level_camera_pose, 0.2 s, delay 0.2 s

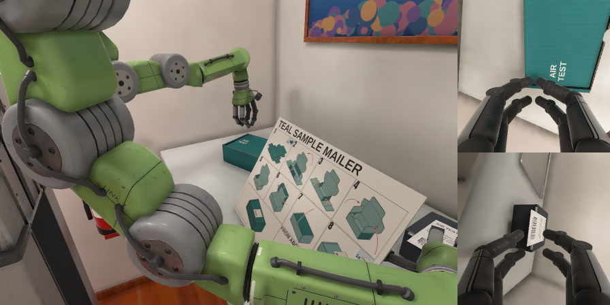R 354 391 347, 58 42 70, 27 -91 32, 30, tips 18 -23 146, 18 23 146, -18 23 146, -18 -23 147. L 52 352 1045, 10 99 9, -71 13 -69, 4, tips 18 10 147, 18 -10 147, -18 -10 147, -18 10 147. Base. Camera 490, -3 42 91, 100 7 0
R589598337558542570527409532030t500500500i500500500m500500500r500500500 L513588511510599509429513431004t500500500i500500500m500500500r500500500 B500500500

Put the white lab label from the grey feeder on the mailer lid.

R591602341558542570527409532030
